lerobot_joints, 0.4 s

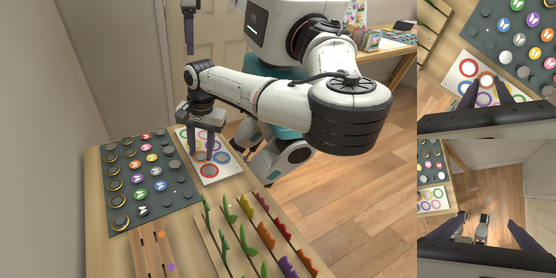R joints 116 40 -88 117 -64 97 -101, 348 -134 1030, 0 0 -100, 0 -100 0, 128. L joints 94 66 -105 128 -95 80 -55, 348 262 829, 0 0 -100, 88 -47 0, 45. Torso joints 309. Base. Camera 398 703 1285, -12 -74 -67, -99 14 2
{"right_j1.pos": 116.0, "right_j2.pos": 39.6, "right_j3.pos": -88.2, "right_j4.pos": 117.1, "right_j5.pos": -63.7, "right_j6.pos": 96.7, "right_j7.pos": -100.6, "right_grip.pos": 100, "left_j1.pos": 94.2, "left_j2.pos": 65.8, "left_j3.pos": -104.6, "left_j4.pos": 128.2, "left_j5.pos": -95.3, "left_j6.pos": 80.4, "left_j7.pos": -55.4, "left_grip.pos": 35, "t1.pos": 309.1, "forward.pos": 0.0, "left.pos": 0.0, "turn_left.pos": 0.0}

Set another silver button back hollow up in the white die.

{"right_j1.pos": 116.0, "right_j2.pos": 39.6, "right_j3.pos": -88.2, "right_j4.pos": 117.1, "right_j5.pos": -63.7, "right_j6.pos": 96.7, "right_j7.pos": -100.6, "right_grip.pos": 100, "left_j1.pos": 95.4, "left_j2.pos": 66.1, "left_j3.pos": -103.4, "left_j4.pos": 128.4, "left_j5.pos": -93.4, "left_j6.pos": 82.0, "left_j7.pos": -55.7, "left_grip.pos": 40, "t1.pos": 309.1, "forward.pos": -0.2, "left.pos": 0.0, "turn_left.pos": 0.0}
